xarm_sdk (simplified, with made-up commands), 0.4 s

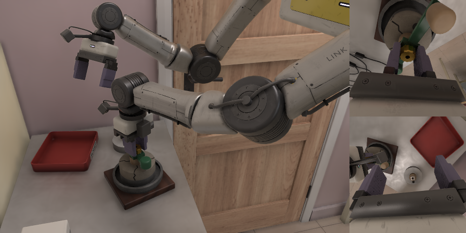R 565 -286 284, 37 28 -88, 61 -79 0, 94. L 484 -139 132, 0 0 -100, -87 -50 0, 28. Base. Camera 592 510 611, -28 -82 -51, -95 32 0
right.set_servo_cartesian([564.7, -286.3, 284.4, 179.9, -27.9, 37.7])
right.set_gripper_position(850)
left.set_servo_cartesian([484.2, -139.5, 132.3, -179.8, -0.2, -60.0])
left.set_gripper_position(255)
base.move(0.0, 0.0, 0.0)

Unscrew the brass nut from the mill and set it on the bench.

right.set_servo_cartesian([564.7, -285.8, 284.1, 180.0, -27.9, 37.7])
left.set_servo_cartesian([483.3, -139.1, 133.3, -180.3, -0.2, -7.5])
left.set_gripper_position(184)
base.move(-0.2, 0.0, 0.0)
